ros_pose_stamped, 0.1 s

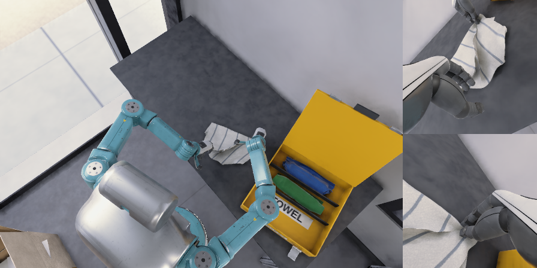R 675 -109 25, 0 0 -100, 99 17 0, 0, tips 15 39 125, 21 51 126, 6 52 126. L 454 50 48, -9 1 -100, -99 13 10, 39, tips 15 -20 124, 21 -74 126, 4 -75 125. Base. Camera 138 -251 1339, 28 27 -92, 62 -79 -4
right_pose: {position: {x: 0.6746, y: -0.1085, z: 0.0247}, orientation: {x: 0.645, y: 0.764, z: 0.001, w: 0.001}}
right_gripper: {position: 0.0000}
right_thumb: {thumb_x: 0.0149, thumb_y: 0.0390, thumb_z: 0.1255}
right_index: {index_x: 0.0213, index_y: 0.0511, index_z: 0.1259}
right_middle: {middle_x: 0.0065, middle_y: 0.0523, middle_z: 0.1259}
left_pose: {position: {x: 0.4535, y: 0.0497, z: 0.0476}, orientation: {x: 0.658, y: -0.751, z: -0.036, w: 0.032}}
left_gripper: {position: 0.0391}
left_thumb: {thumb_x: 0.0147, thumb_y: -0.0204, thumb_z: 0.1244}
left_index: {index_x: 0.0214, index_y: -0.0745, index_z: 0.1257}
left_middle: {middle_x: 0.0040, middle_y: -0.0745, middle_z: 0.1253}
base: {forward: 0.0000, left: 0.0000, turn_left: 0.000}

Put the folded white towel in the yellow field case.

right_pose: {position: {x: 0.6745, y: -0.1083, z: 0.0244}, orientation: {x: 0.645, y: 0.765, z: 0.000, w: 0.001}}
right_thumb: {thumb_x: 0.0194, thumb_y: 0.0727, thumb_z: 0.1096}
right_index: {index_x: 0.0186, index_y: 0.0280, index_z: 0.1152}
right_middle: {middle_x: 0.0049, middle_y: 0.0403, middle_z: 0.1202}
left_pose: {position: {x: 0.4734, y: 0.0698, z: 0.0616}, orientation: {x: 0.659, y: -0.752, z: -0.027, w: 0.023}}
left_gripper: {position: 0.0404}
left_thumb: {thumb_x: 0.0148, thumb_y: -0.0196, thumb_z: 0.1244}
left_index: {index_x: 0.0208, index_y: -0.0743, index_z: 0.1251}
left_middle: {middle_x: 0.0038, middle_y: -0.0748, middle_z: 0.1252}
base: {forward: -0.0001, left: 0.0000, turn_left: 0.000}
